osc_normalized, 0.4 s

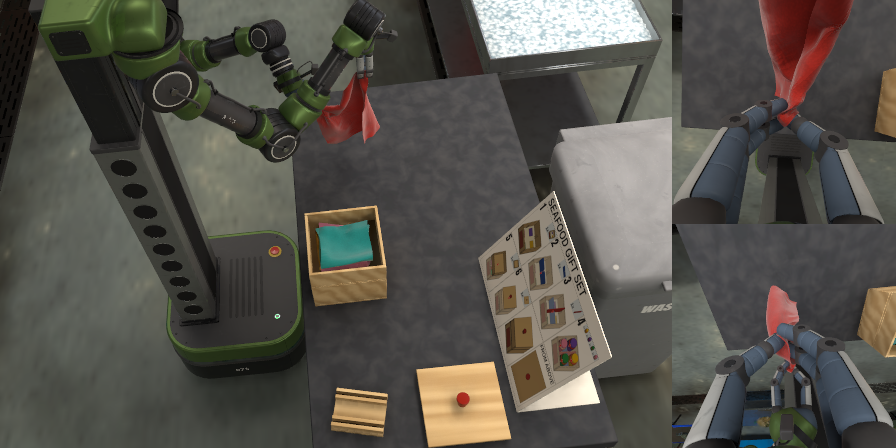R 504 78 331, 0 0 -100, 1 -100 0, 0, tips 0 -7 146, 12 1 147, -12 2 148. L 358 77 220, 40 0 -91, 1 -100 0, 0, tips 0 3 146, 12 -5 148, -12 -6 147. Base. Camera 404 -1271 1566, -1 58 -81, 99 -8 -7

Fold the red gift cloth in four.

[0.012, -0.001, 0.099, 0.000, 0.000, 0.000, 1.00, 0.000, 0.000, 0.000, 0.000, 0.000, 0.000, 0.000, 0.000, 0.000, 0.130, -0.003, -0.083, -0.003, -0.212, -0.002, 1.00, 0.000, 0.000, 0.000, 0.000, 0.000, 0.000, 0.000, 0.000, 0.000, 0.000, 0.000, 0.000]
